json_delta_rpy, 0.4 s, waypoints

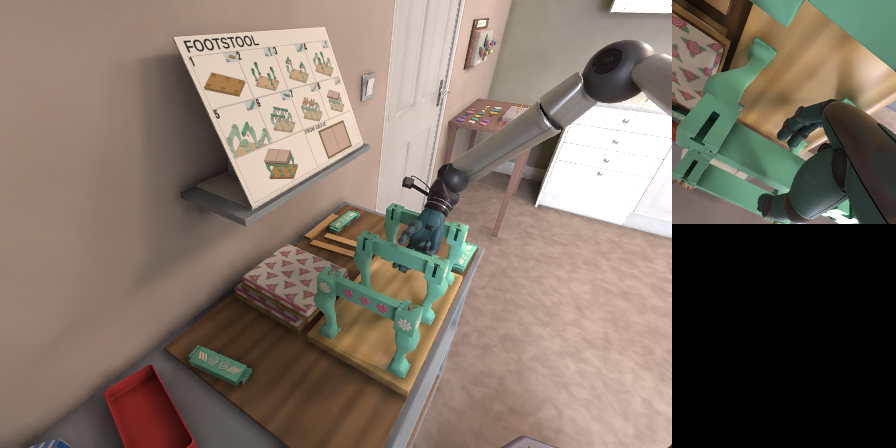R 579 -128 186, 30 95 -2, -2 -2 -100, 59, tips 15 10 125, 23 84 125, 6 84 126, -10 41 64, -21 39 58. Base. Camera 506 487 659, 30 -78 -55, -93 -36 1

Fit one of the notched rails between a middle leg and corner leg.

{"arm": {"position": {"x": -2.0, "y": -9.2, "z": 4.1}, "grip": 0.61, "thumb": {"thumb_x": 0.1, "thumb_y": 0.1, "thumb_z": 0.0}, "index": {"index_x": 0.0, "index_y": 0.3, "index_z": 0.0}, "middle": {"middle_x": 0.0, "middle_y": 0.5, "middle_z": 0.0}, "ring": {"ring_x": -0.1, "ring_y": -0.6, "ring_z": 1.9}, "little": {"little_x": 0.3, "little_y": -0.5, "little_z": 1.1}}}
